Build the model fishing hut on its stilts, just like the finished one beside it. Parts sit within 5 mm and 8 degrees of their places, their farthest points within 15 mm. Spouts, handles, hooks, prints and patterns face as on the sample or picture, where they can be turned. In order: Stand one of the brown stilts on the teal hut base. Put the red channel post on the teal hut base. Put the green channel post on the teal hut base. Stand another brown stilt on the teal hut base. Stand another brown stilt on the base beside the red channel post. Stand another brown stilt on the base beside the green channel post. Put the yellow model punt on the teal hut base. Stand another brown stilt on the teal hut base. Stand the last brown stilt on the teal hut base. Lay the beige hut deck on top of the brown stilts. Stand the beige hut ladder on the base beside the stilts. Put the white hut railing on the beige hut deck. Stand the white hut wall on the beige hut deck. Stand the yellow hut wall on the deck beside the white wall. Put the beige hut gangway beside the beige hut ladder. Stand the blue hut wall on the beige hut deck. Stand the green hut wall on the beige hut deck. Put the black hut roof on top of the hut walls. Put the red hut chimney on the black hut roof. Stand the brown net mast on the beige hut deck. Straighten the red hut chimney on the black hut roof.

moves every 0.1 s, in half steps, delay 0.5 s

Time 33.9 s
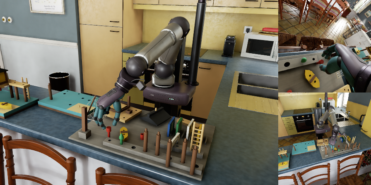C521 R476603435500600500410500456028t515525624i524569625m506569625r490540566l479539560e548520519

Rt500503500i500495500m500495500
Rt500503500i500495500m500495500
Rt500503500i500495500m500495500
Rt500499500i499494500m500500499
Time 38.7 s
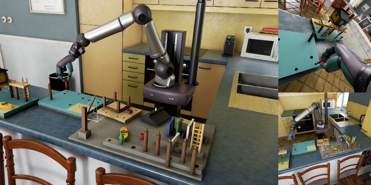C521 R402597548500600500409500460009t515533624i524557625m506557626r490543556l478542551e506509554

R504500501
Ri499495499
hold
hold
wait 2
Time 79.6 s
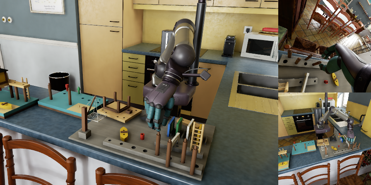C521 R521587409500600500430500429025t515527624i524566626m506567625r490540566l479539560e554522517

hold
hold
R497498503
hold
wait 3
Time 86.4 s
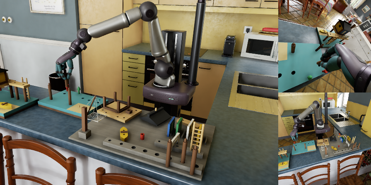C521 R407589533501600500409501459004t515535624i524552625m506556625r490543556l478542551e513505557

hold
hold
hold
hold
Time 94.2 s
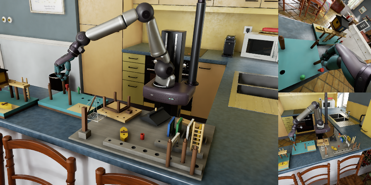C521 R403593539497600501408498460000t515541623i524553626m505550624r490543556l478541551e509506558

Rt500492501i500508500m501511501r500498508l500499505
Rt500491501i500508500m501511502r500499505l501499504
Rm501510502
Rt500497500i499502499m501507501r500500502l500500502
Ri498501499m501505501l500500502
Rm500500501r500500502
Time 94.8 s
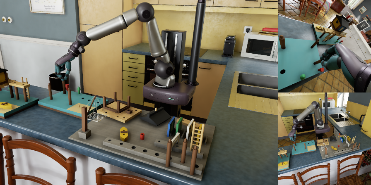C521 R403592539497600501408498460000t515540623i525556626m506552624r490542558l478541553e509506558

R502498501i500499500m500498500r500500502
R502494501m499497499l500500501
R502486501r500499501
R504476501i500499500m500499500
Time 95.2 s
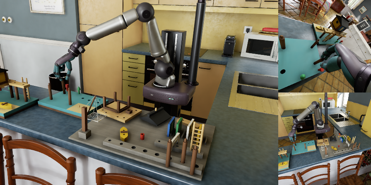C521 R403592539497600502408498460016t515532624i524563625m507564625r490541563l478540557e509506558

R509466495l501499501
R520458482500498500500t500495500i500505500m500505500
R537456461500496500500
R556460440500494500500
R576466420500494500500
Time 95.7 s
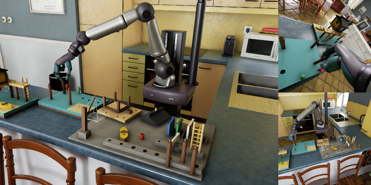C521 R403591539497600502408498460015t515532624i524562625m506562625r490540566l478540559e510506558

R589472403500492500500
R598474392500492500500
R606478385498490499500
R610482381498490499500
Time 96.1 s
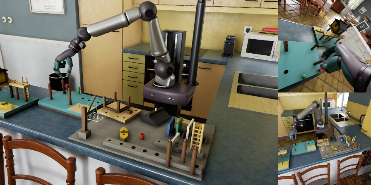C521 R406586536497600502409498459021t515529624i524565625m506565625r490540566l479539560e514504558

R611484379498490499500
R611488379500490497500
R611490379500490497500
R611492379498490499500
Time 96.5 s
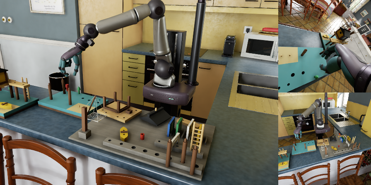C521 R419580520497600501410498456024t515527624i524567625m506567625r490540566l479539560e525501559

R611492379500490500500
R611492379500490500500e527506470
R611494379498490499500
R613498378498490499500
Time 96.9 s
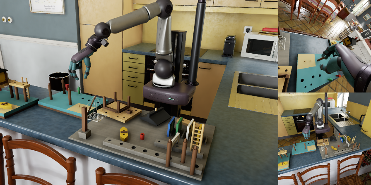C521 R440578497498600501413499450024t515527624i524567625m506567625r490540566l479539560e535500560

R613498378498490499500
R611500379500490497500
R611500379498490499500
R610502381498490499500
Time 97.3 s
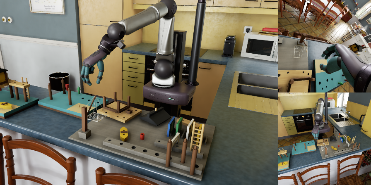C521 R459576476498600501417499445024t515527624i524567625m506567625r490540566l479539560e539500556

R611504379498490499500
R611506379500488500500
R610508381500490500500
R610512381498490499500
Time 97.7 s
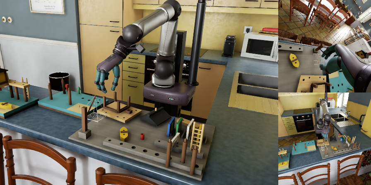C521 R476576458498600501419499441024t515527624i524567625m506567625r490540566l479539560e542502549

R609514382498490499500
R604516388500490497500
R597520396500490497500
R583522410498492499500
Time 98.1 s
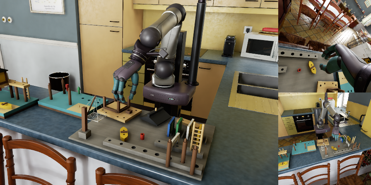C521 R497577434499600501424499435024t515527624i524567625m506567625r490540566l479539560e548509534

R571524426498494499500
R551524444498496499500
R536526462498496499500
R519522480
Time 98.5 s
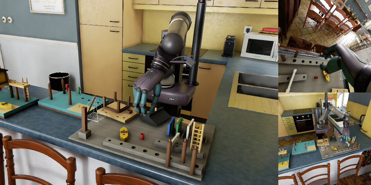C521 R515580414499600501427500431024t515527624i524567625m506567625r490540566l479539560e552520520

R509514492
hold
hold
hold
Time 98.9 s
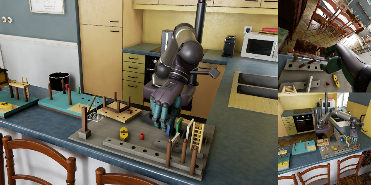C521 R526583402500600501430500429024t515527624i524567625m506567625r490540566l479539560e553528512

hold
hold
hold
R497498503
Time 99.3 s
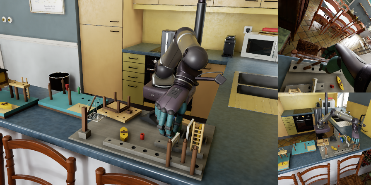C521 R529587399500600500431500428024t515527624i524567625m506567625r490540566l479539560e554531510

R496498505
R495498506
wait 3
R499498502
hold
hold
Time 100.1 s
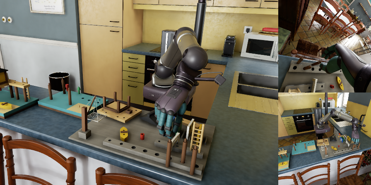C521 R529587399500600500431500428024t515527624i524567625m506567625r490540566l479539560e554531510

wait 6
R499506504
R500516503
R500534503
R500552503
R500568503
R499572504
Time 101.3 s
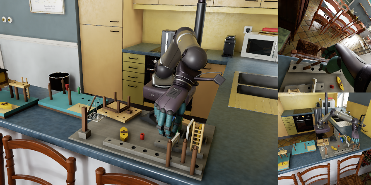C521 R528587399500600500431500428024t515527624i524567625m506567625r490540566l479539560e554531510

R499564504
R499550504t500504500i500496500m500495500
R499532502
R499518502t500504500i500496500
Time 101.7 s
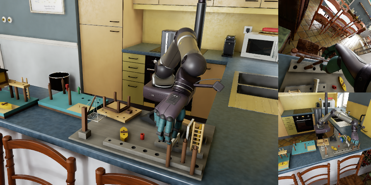C521 R529593399500600500431500428024t515527624i524567625m506567625r490540566l479539560e554531509

Rt500504500i500496500m500495500
Ri500496500m500495500
Rt500503500i500496500m500495500
Rt500504500i500496500m500495500
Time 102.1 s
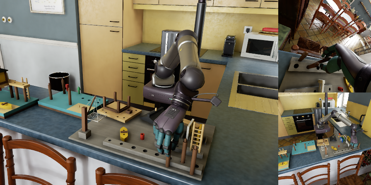C521 R529604399500600500431500428021t515529624i524565625m506564625r490540566l479539560e556533508

Rt500502500i500496500m501500500
Rt500499500i500496500m500501500
Ri500495500
Rt500503499i500499500m500497499
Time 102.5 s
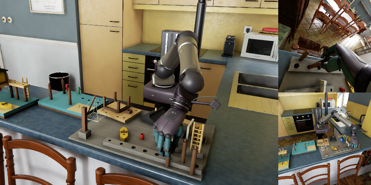C521 R528606399500600500431500428011t515533624i524560625m506558625r490540566l479539560e556534507

Rt501510498i499497499m500494498r500500498l500500498
Rt501512497i499498498r500500497
Rt501512497i499496498m499494498l501500497
Ri499495498m499493497r500500497
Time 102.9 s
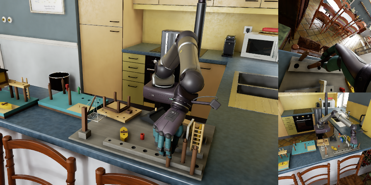C521 R528606399500600500431500428009t515533625i524556625m507558626r490540566l479539560e556534507

R500494503t500511496r500500497l501501497
R500486503
R499472504t500511496r500500497l500500498
R495458509t500512496m500492496l500500498
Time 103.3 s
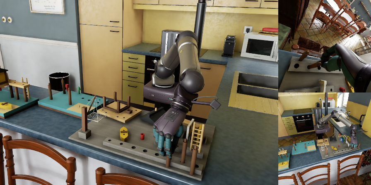C521 R528606399500600500431500428005t516536624i524555625m507557626r490540564l479539558e556534507

R484452523i498495498r500501497l500500498
R466450545l500501498
R446454570t500513496
R428456591500502500500r499501499l500501499
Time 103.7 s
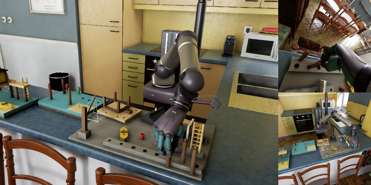C521 R529604399500600500431500428004t516536624i524554625m506557626r490540560l479540555e556534508

R417462608i499494498l500501499
R407468620t500514495m499491496r500501499
R401472628r500501499
R397476633
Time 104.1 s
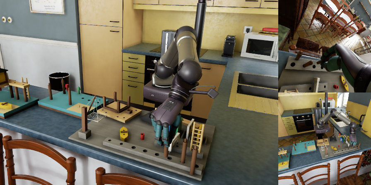C521 R525597403500600500431500428004t515536624i523554625m507557626r490541558l479540552e555529511

R399478634500502500500m500491495r500501499
R397482636t500515494i499494497
R397484636
R395486636502502501500
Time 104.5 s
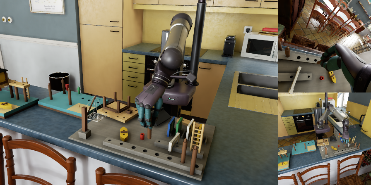C521 R509591424500600500430500429004t515536624i523554625m506557626r490542557l478542551e550513528

R396488634
R396490634
R397492636500502500500
R396494637
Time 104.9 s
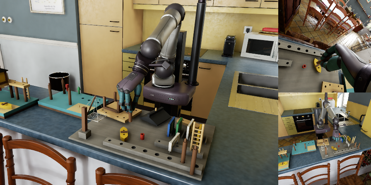C521 R492587446500600499429500429004t515536624i524554624m507557625r490542556l478542551e543504544

R396496634500502500500
R396500634
R396502634502502501500
R397506636t501515495i498495498m499490495
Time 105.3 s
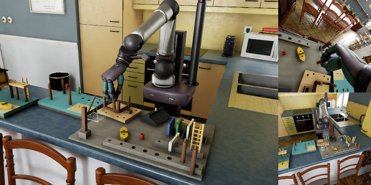C521 R476586466500600500429500430004t515537624i524554624m507557625r490542556l478542551e540501554

R401508631
R405512626500502500500
R414516613
R425520599
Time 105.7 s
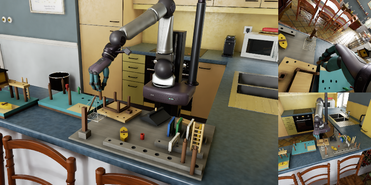C521 R459586488500600500428500431004t515537624i524554624m507557625r490542556l478542551e537499564

R441524579
R459528557
R474526535
R486520520
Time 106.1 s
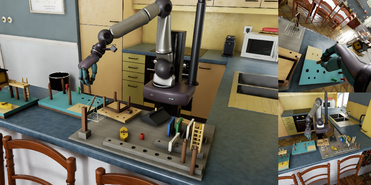C521 R442587510500600500427500431004t515536624i523554624m507557625r490542556l478542551e533499566

hold
hold
R502500501
Rt500515495i499496499m499489495
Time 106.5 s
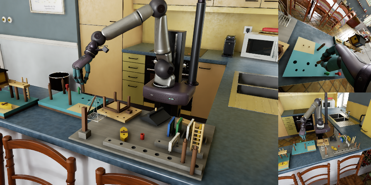C521 R432592522500600500427500432004t515536624i523554624m507557625r490542556l478542551e526500565

hold
hold
hold
R502500501
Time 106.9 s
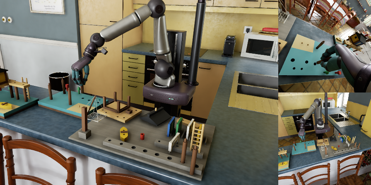C521 R431594524500600500427500432004t515536624i523554624m507557625r490542556l478542551e524501564

R503500500
hold
R503500500
hold
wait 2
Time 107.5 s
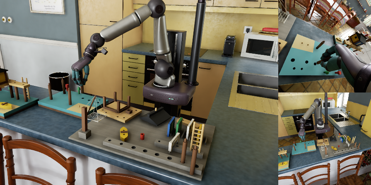C521 R431594524500600500427500432004t515537624i523555625m507557625r490542556l478542551e524501564

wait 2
R503510503499500504500
R506522502498500509500
R507528503
R505526504
R502522504
R500518503502500501500
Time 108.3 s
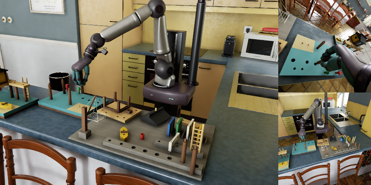C521 R431594524500600500427500432004t515537624i523555625m507557625r490542556l478542551e524501564

R500516503
R502514501
R502512501t500514495m498488494
R500510500e495502491
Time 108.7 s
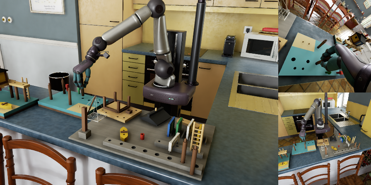C521 R432598524496600499427497431004t515537624i523555625m507557625r490542556l478542551e523501564

hold
hold
hold
hold
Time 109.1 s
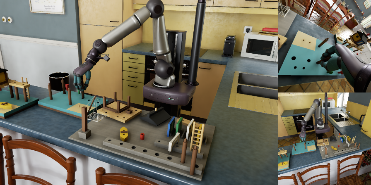C521 R432601524496600500427497431004t515537624i523555625m507557625r490542556l478542551e522501564

R502502501t500507498i500498500m501495498
R502498501t500499500i500499500m500499500
Rt500498500i500502500m500502500
R502494501t500496500i500504500m499504500
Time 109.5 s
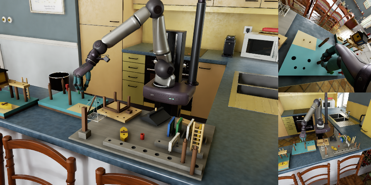C521 R432602524496600500427497431003t514537624i523554625m505557625r490542556l478542551e522501563

R500484503t500497500i500505500
R500468503i500503500
R500452503i500504500m501501500r500500503l500499501
R503442503t501499500m501501500r500499504l500498505
R503444503i500503500m502501499r500498507l500499504
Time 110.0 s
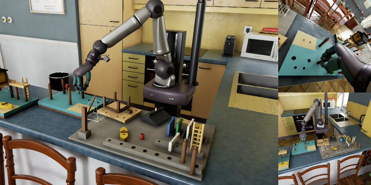C521 R432602524496600500427497431008t514534624i523556625m505559625r490542556l478542551e522501563

R502452501t501504501i500496501m501495500r500498508l501499507
R502470501i500496500m501495500l501499505
R502484501i500495500
Rt500506500i500493500m500495500
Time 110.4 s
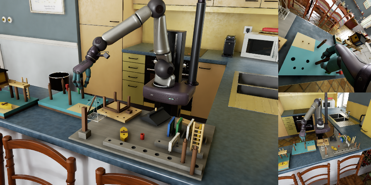C521 R432595524496600500427497431014t514532624i523561625m505562626r490542558l478540553e526500564

Rt500506500i500495500m500495500
R499500502t500506500i500494500m500495500
R499502502t500505498i500498498m500498498
R500508503t500509496i499497498m500496497r500500498l500501498
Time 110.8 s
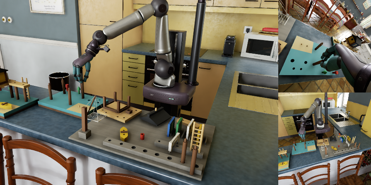C521 R432589524496600500427497432007t515536625i523558626m506557625r490540566l479539559e528499566

R502516504t501513494i499496497m499494495r500500497l501500497
R502520504m499493496
R503526505t500511496r500500497l501500497
R503530505m500492497r500500497
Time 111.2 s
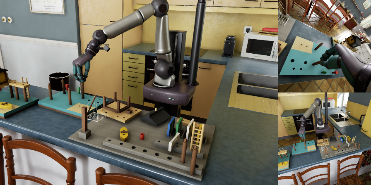C521 R432589524496600500427497432001t516538626i524552626m506556627r490540566l479539560e528499566

R505534504m500493497l500500498
R505538504r500500497l500500498
R506542502
R505546504r500500497l500501498
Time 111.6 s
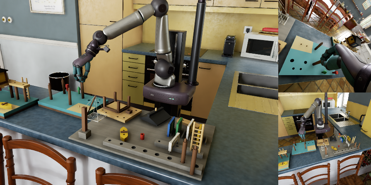C521 R432590525495600500427496432000t516541624i524551624m505557625r490540563l480539557e528499566

R506548502
R504544501
R504538501r499501499l500501499
Rt501506498i499498499m501492497
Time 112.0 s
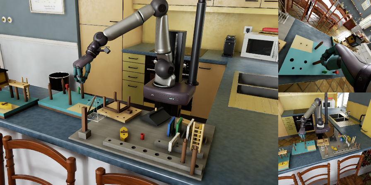C521 R432591525494600499427495432000t515542623i524551624m505558626r491540560l479539554e527499566

Rt501503499i499499500m501493498r499502500
hold
Rr500501501l500500502
R504526498
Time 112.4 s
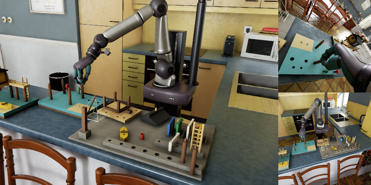C521 R432593526494600499427495432000t515542623i524551624m505559626r491540558l479540552e526500565

R502510494
R501502493
R501500493r500500501l501499501
hold
Rt501507498
R501504498t501508498r500500499l500500499
Rt501510497i500499499m500493497l500501498
